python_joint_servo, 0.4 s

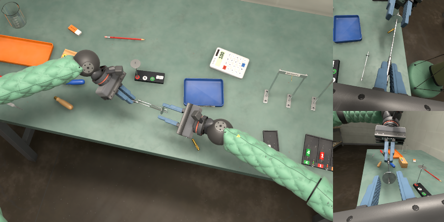R joints -52 113 53 130 14 13 -113, 648 -142 194, 34 93 -15, 91 -28 30, 34. L joints 111 39 -100 105 142 -60 124, 693 -19 183, -24 -67 -71, -94 34 0, 7. Torso joints 474. Camera 105 -196 1497, 39 3 -92, 8 -100 0
right.servo_j([-0.900, 1.971, 0.930, 2.264, 0.242, 0.223, -1.977])
right.gripper.move(0.034)
left.servo_j([1.943, 0.684, -1.741, 1.831, 2.486, -1.045, 2.168])
left.gripper.move(0.007)
torso.move(0.474)

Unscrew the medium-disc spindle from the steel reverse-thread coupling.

right.servo_j([-1.009, 1.946, 1.059, 2.262, -0.011, 0.220, -2.341])
left.gripper.move(0.000)
